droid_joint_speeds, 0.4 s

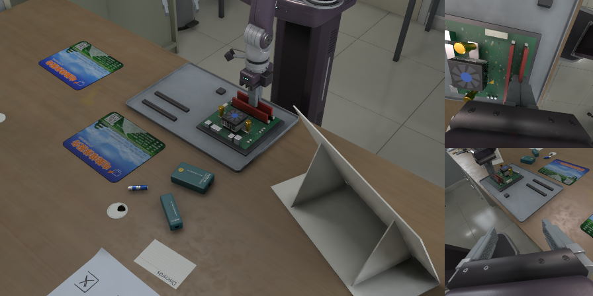R joints 57 23 43 120 67 51 -8, 275 -222 157, 40 70 -59, 88 -48 2, 94. L joints 4 25 46 100 -1 9 92, 369 208 60, 1 0 -100, -100 -8 -1, 5. Torso joints 708. Base. Camera 1269 980 1002, -51 -51 -69, -71 70 0

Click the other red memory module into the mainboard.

[0.00, 0.00, 0.00, 0.00, 0.00, 0.00, 0.00, 0.00, 0.00, 0.05, 0.01, -0.03, -0.01, -0.03, 0.01, 1.00, 0.000, 0.000, 0.000, 0.000]
